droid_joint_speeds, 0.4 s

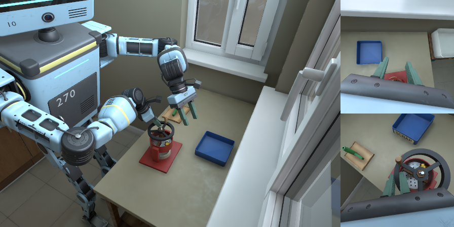R joints 87 0 -92 98 -131 71 56, 402 164 163, 35 38 -85, 73 -69 -1, 13. L joints 98 34 -78 98 -115 79 48, 579 126 294, 50 -14 -86, -27 -96 0, 46. Torso joints 496. Base. Camera 808 -501 877, -35 68 -64, 88 47 2

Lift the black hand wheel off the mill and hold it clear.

[0.13, 0.00, 0.07, 0.06, 0.14, 0.07, 0.01, 1.00, -0.01, 0.00, 0.00, 0.00, 0.00, 0.00, 0.00, 0.58, 0.001, 0.000, 0.000, 0.000]
